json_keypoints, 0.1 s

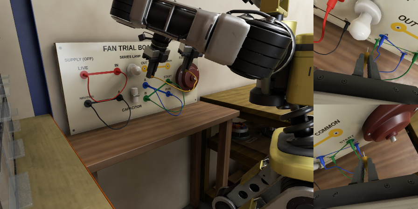R 409 -243 227, 38 -17 -91, -55 -83 -8, 10. L 484 -52 218, 41 -6 -91, -14 -99 1, 10. Base. Camera -4 643 329, 53 -80 -28, -84 -54 -3
{"right": {"points": [362.6, -222.4, 335.7, 417.2, -230.6, 228.0, 400.5, -255.7, 225.7]}, "left": {"points": [435.2, -44.7, 327.7, 482.2, -67.2, 218.5, 486.3, -37.2, 218.3]}, "base": [0.0, 0.0, 0.000]}

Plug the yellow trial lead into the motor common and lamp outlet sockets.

{"right": {"points": [377.7, -234.9, 350.5, 431.1, -238.3, 242.7, 422.8, -256.4, 241.0]}, "left": {"points": [450.3, -50.6, 348.7, 494.7, -75.3, 239.5, 500.5, -56.2, 239.4]}}
